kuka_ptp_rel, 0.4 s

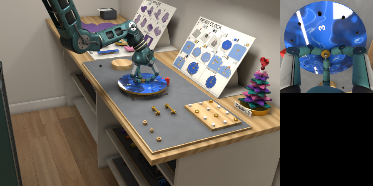R joints -26 16 80 -34 -75 -120, 491 136 892, -1 0 -100, -85 52 1, 29, tips 0 -23 137, 20 11 136, -20 12 137. Torso joints 817. Base. Camera 9 -1034 1467, 34 83 -45, 93 -36 4

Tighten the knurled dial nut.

PTP_REL {A1 4.70, A2 -3.86, A3 5.52, A4 19.19, A5 12.56, A6 -35.56}
GRIP(29.9)
